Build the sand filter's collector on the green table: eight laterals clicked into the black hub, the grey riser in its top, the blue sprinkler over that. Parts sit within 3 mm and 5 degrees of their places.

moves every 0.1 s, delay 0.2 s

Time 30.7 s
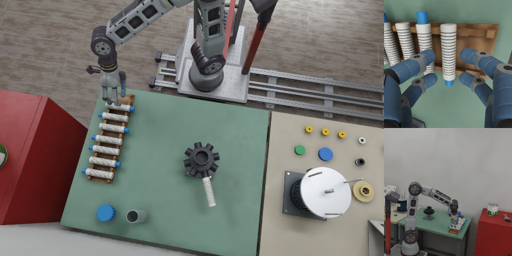C573 R425742356494593463516538591031t518476647i518524646m482524647r482476646e512649410

R499520492
R499514495
R499508497
hold
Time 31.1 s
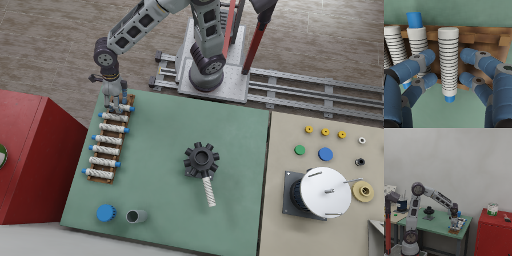C573 R425752352493593464516537591031t518476647i518524646m482524647r482476646e507650407

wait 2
Rt500504500i500497500m500496500r500503500
Rt500506500i500495500m500495500r500505500
Rt500506500m500495500
Rt500505500i500495500m500495500r500505500
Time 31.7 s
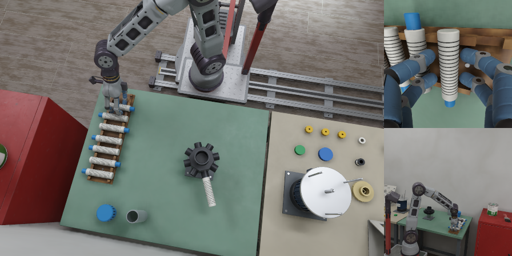C573 R424753352493593464516537591029t518477647i518523647m482523647r482477647e505650407

Rt500502500i500499500m500499500r500501500
Rt500515493i500479491m500479491r500520491
Rt500527485i500463479m500463478r500537479
Rt500529483i500459475m500460475r500539476
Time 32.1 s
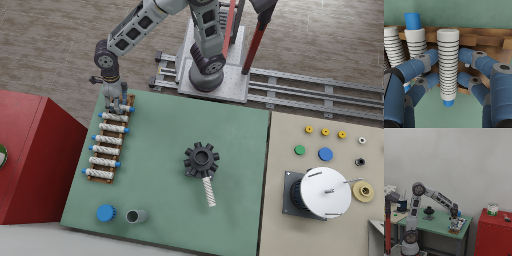C573 R424753352493593464516537591021t518482647i518520647m482519647r482481647e506650407

R501495501r500538477
R501486503t501530483i500458474m500459474r500541475
R504473496499495507500t501531482i500456472m500457472r500542473
R510462481498487518500t500532481i500456471r500542472
